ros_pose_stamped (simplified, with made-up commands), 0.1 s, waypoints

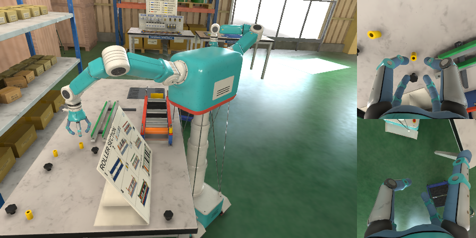R 275 -422 1140, 1 0 -100, 84 -54 1, 32, tips 0 -23 123, 92 0 112, 0 23 123, -94 0 111. L 238 681 945, 0 -1 -100, 92 -39 0, 45, tips 0 29 123, 29 0 123, 0 -29 123, -30 0 123. Base. Camera -747 1057 1586, 58 -65 -49, -72 -69 6
right_pose: {position: {x: 0.2751, y: -0.4220, z: 1.1402}, orientation: {x: 0.878, y: 0.479, z: 0.005, w: 0.001}}
right_gripper: {position: 0.0318}
right_thumb: {thumb_x: 0.0000, thumb_y: -0.0225, thumb_z: 0.1232}
right_index: {index_x: 0.0922, index_y: 0.0000, index_z: 0.1120}
right_middle: {middle_x: 0.0000, middle_y: 0.0226, middle_z: 0.1230}
right_ring: {ring_x: -0.0938, ring_y: 0.0000, ring_z: 0.1107}
left_pose: {position: {x: 0.2380, y: 0.6808, z: 0.9451}, orientation: {x: 0.834, y: 0.552, z: -0.003, w: 0.003}}
left_gripper: {position: 0.0453}
left_thumb: {thumb_x: 0.0000, thumb_y: 0.0294, thumb_z: 0.1231}
left_index: {index_x: 0.0293, index_y: 0.0000, index_z: 0.1233}
left_middle: {middle_x: 0.0000, middle_y: -0.0294, middle_z: 0.1230}
left_ring: {ring_x: -0.0297, ring_y: 0.0000, ring_z: 0.1234}
base: {forward: 0.0000, left: 0.0000, turn_left: 0.000}

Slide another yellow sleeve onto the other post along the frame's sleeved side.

right_pose: {position: {x: 0.2751, y: -0.4220, z: 1.1405}, orientation: {x: 0.878, y: 0.479, z: 0.005, w: 0.001}}
right_gripper: {position: 0.0323}
right_index: {index_x: 0.0961, index_y: 0.0000, index_z: 0.1081}
right_middle: {middle_x: 0.0000, middle_y: 0.0233, middle_z: 0.1226}
right_ring: {ring_x: -0.0969, ring_y: 0.0000, ring_z: 0.1076}
left_pose: {position: {x: 0.2349, y: 0.6869, z: 0.9283}, orientation: {x: 0.832, y: 0.555, z: 0.000, w: 0.000}}
left_index: {index_x: 0.0294, index_y: 0.0000, index_z: 0.1233}
left_middle: {middle_x: 0.0000, middle_y: -0.0295, middle_z: 0.1230}
left_ring: {ring_x: -0.0298, ring_y: 0.0000, ring_z: 0.1234}
